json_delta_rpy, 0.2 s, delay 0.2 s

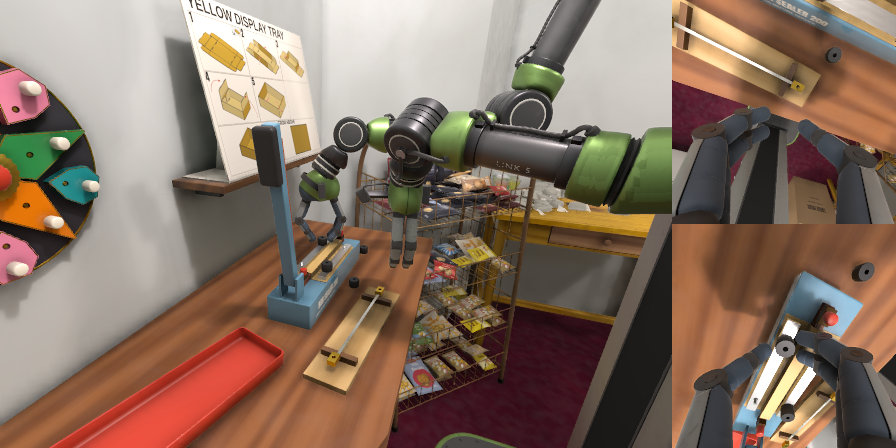R 567 -44 86, -4 -2 -100, -87 -49 5, 26, tips 0 -22 145, 12 21 147, -12 21 146. L 371 59 118, 0 0 -100, 26 -97 0, 30, tips 0 24 145, 12 -23 146, -12 -23 146. Base. Camera 296 620 382, 31 -88 -35, -94 -34 2

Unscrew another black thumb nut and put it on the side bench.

{"right": {"position": {"x": -0.7, "y": -0.9, "z": 0.3}, "rotation": {"roll": 0.0, "pitch": 0.0, "yaw": 3.4}, "grip": 0.13, "thumb": {"thumb_x": 0.0, "thumb_y": 2.5, "thumb_z": 0.0}, "index": {"index_x": 0.0, "index_y": -2.6, "index_z": 0.0}, "middle": {"middle_x": 0.0, "middle_y": -2.1, "middle_z": 0.0}}}
